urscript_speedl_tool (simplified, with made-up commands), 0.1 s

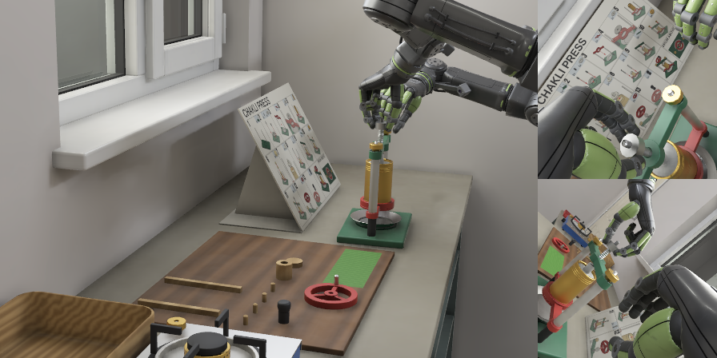R 304 381 2002, -44 80 -41, -36 -58 -73, 30, tips 15 25 124, 21 69 125, 4 70 125, -12 70 122, -28 72 109. L 246 346 1815, -3 100 2, 67 4 -74, 20, tips 15 -27 124, 24 -62 125, 6 -62 125, -10 -40 62, -21 -39 55. Base. Camera 588, 1 25 97, 100 -2 0

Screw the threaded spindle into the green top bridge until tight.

right: speedl(in_tool([0.000, 0.000, 0.000, 0.00, 0.00, 0.00]), a=5)
right: rq_move(174)
right: set_thumb([0.000, 0.000, 0.000])
right: set_index([0.000, 0.000, 0.000])
right: set_middle([0.000, 0.000, 0.000])
right: set_ring([0.000, 0.000, 0.000])
right: set_little([0.000, 0.000, 0.000])
left: speedl(in_tool([0.000, 0.000, 0.000, 0.07, 0.05, 1.32]), a=5)
left: rq_move(243)
left: set_thumb([0.000, 0.000, 0.000])
left: set_index([0.000, 0.000, 0.000])
left: set_middle([0.000, 0.000, 0.000])
left: set_ring([0.001, 0.002, -0.027])
left: set_little([-0.005, 0.000, -0.015])
set_base([0.000, 0.000, 0.00])
